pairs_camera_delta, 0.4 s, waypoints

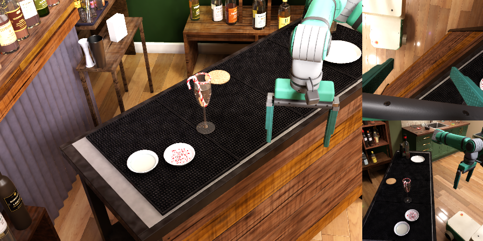R 292 45 1077, 8 76 65, -98 -7 21, 128. Camera 984, -9 -76 -64

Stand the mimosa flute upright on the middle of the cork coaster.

position x=-30 y=-50 z=+56 rotation rx=+2.2 ry=+7.8 rz=+25.3
